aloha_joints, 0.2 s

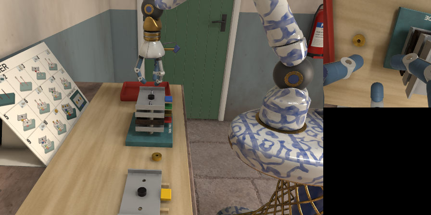R joints 20 23 5 97 -2 60 -87, 505 -131 153, 1 0 -100, 31 95 0, 40, tips 0 -28 147, 24 14 147, -24 14 146. Torso joints 526. Base. Camera 440 758 487, 3 -89 -45, -100 -4 2
[0.349, 0.395, 0.081, 1.696, -0.036, 1.044, -1.516, 0.28, 0.000, -0.028, 0.147, 0.024, 0.014, 0.147, -0.024, 0.014, 0.146, 0.526, 0.000, 0.000, 0.000]

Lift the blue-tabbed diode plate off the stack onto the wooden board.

[0.265, 0.335, 0.092, 1.706, -0.028, 1.100, -1.347, 0.28, 0.000, -0.027, 0.146, 0.024, 0.014, 0.147, -0.024, 0.014, 0.146, 0.526, 0.000, 0.000, 0.000]
